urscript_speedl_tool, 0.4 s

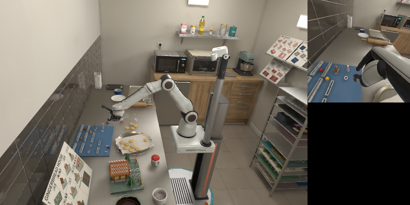R -329 980 1477, -43 90 7, 13 -2 99, 4, tips 21 48 177, 22 85 179, 9 62 106, -14 57 94, -30 56 84. Base. Camera 1100, 3 46 89, 100 -6 0

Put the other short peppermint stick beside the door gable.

speedl(in_tool([0.071, 0.100, 0.098, -0.04, 0.00, 0.09]), a=5)
rq_move(243)
set_thumb([0.000, -0.006, 0.000])
set_index([0.000, 0.003, -0.002])
set_middle([0.000, 0.000, 0.000])
set_ring([0.000, 0.000, 0.000])
set_little([0.000, 0.000, 0.000])
set_base([0.000, 0.000, 0.000])
